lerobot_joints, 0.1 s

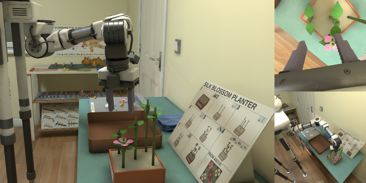R joints 18 105 96 86 79 91 19, 535 -483 231, 9 8 -99, 85 -53 4, 55. Torso joints 682. Base. Camera 434 -1248 466, 19 95 -23, 98 -19 2
{"j1.pos": 18.4, "j2.pos": 105.0, "j3.pos": 95.9, "j4.pos": 85.7, "j5.pos": 78.8, "j6.pos": 91.1, "j7.pos": 19.1, "grip.pos": 50, "t1.pos": 682.0, "forward.pos": 0.0, "left.pos": 0.0, "turn_left.pos": 0.0}

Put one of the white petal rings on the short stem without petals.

{"j1.pos": 9.0, "j2.pos": 106.9, "j3.pos": 93.8, "j4.pos": 96.9, "j5.pos": 76.9, "j6.pos": 89.7, "j7.pos": 9.3, "grip.pos": 50, "t1.pos": 682.0, "forward.pos": -0.1, "left.pos": 0.0, "turn_left.pos": 0.0}
